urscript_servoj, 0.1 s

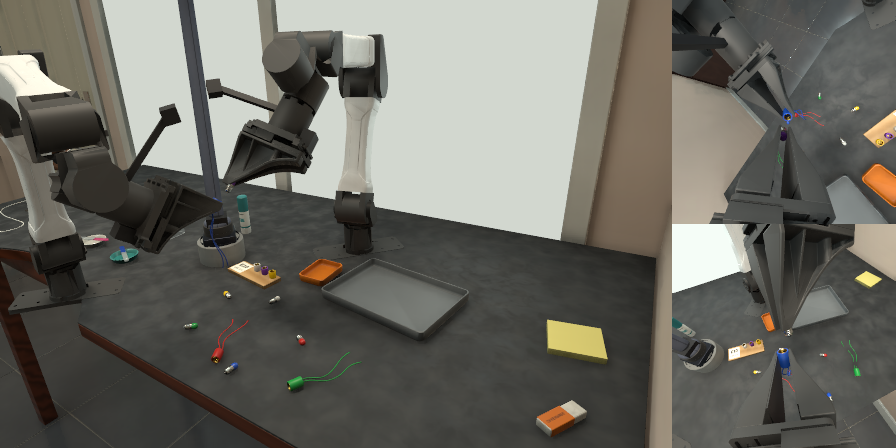R joints 29 9 95 65 37 97, 283 10 224, -29 75 -59, 90 42 8, 13. L joints 35 -19 106 55 74 102, 272 42 256, 33 -57 -76, -77 30 -56, 9. Camera 947 42 444, -90 21 -38, 25 97 -5
servoj([0.5075, 0.1611, 1.6647, 1.1363, 0.6451, 1.6914]) # right
rq_move(211) # right
servoj([0.6165, -0.3326, 1.8470, 0.9603, 1.2937, 1.7774]) # left
rq_move(225) # left

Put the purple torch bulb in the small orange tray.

servoj([0.5075, 0.1605, 1.6647, 1.1363, 0.6451, 1.7072]) # right
rq_move(245) # right
servoj([0.6003, -0.3326, 1.8381, 0.9773, 1.2893, 1.7520]) # left
rq_move(237) # left
